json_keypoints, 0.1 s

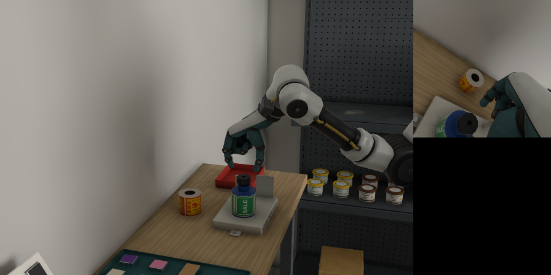R 543 -352 147, 0 0 -100, 78 -62 0, 30, tips 15 15 124, 15 77 125, 6 44 73, -10 40 65, -21 39 59. Base. Camera 861 738 589, -20 -93 -31, -98 21 -2
{"arm": {"points": [542.6, -352.8, 266.5, 523.0, -336.6, 146.6, 562.5, -367.8, 146.5], "thumb": [15.3, 15.1, 124.3], "index": [15.4, 77.0, 125.1], "middle": [6.0, 43.8, 73.4], "ring": [-9.7, 40.3, 65.2], "little": [-21.2, 38.9, 59.2]}, "base": [0.0, 0.0, 0.000]}

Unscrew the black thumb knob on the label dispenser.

{"arm": {"points": [543.2, -351.2, 245.7, 527.4, -334.9, 125.7, 557.8, -367.8, 125.6], "thumb": [15.3, 21.1, 124.3], "index": [15.4, 70.0, 125.1], "middle": [6.0, 43.7, 73.7], "ring": [-9.7, 40.3, 65.4], "little": [-21.0, 38.9, 59.0]}, "base": [0.2, -0.1, 0.000]}
